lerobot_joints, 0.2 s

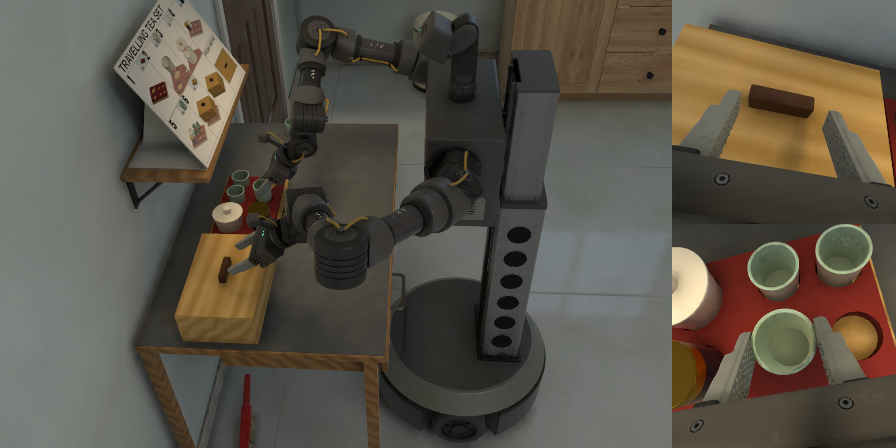R joints 110 -1 -117 105 -69 -26 15, 588 -25 840, 64 1 -77, 1 -100 0, 50. L joints 117 56 -120 132 -56 -46 -23, 572 332 914, 82 0 -57, 1 -100 0, 72. Torso joints 585. Base. Camera 147 1449 2083, 12 -72 -68, -99 -10 -6
{"right_j1.pos": 109.5, "right_j2.pos": -1.1, "right_j3.pos": -116.7, "right_j4.pos": 104.5, "right_j5.pos": -69.1, "right_j6.pos": -26.4, "right_j7.pos": 15.1, "right_grip.pos": 46, "left_j1.pos": 116.7, "left_j2.pos": 55.6, "left_j3.pos": -119.6, "left_j4.pos": 132.3, "left_j5.pos": -55.8, "left_j6.pos": -46.3, "left_j7.pos": -23.3, "left_grip.pos": 66, "t1.pos": 585.1, "forward.pos": 0.0, "left.pos": 0.0, "turn_left.pos": 0.0}

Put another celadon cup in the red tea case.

{"right_j1.pos": 108.8, "right_j2.pos": -1.2, "right_j3.pos": -117.1, "right_j4.pos": 104.4, "right_j5.pos": -68.9, "right_j6.pos": -27.1, "right_j7.pos": 15.1, "right_grip.pos": 43, "left_j1.pos": 116.7, "left_j2.pos": 55.6, "left_j3.pos": -119.5, "left_j4.pos": 132.3, "left_j5.pos": -55.8, "left_j6.pos": -46.2, "left_j7.pos": -23.3, "left_grip.pos": 66, "t1.pos": 585.1, "forward.pos": 0.1, "left.pos": 0.0, "turn_left.pos": 0.0}
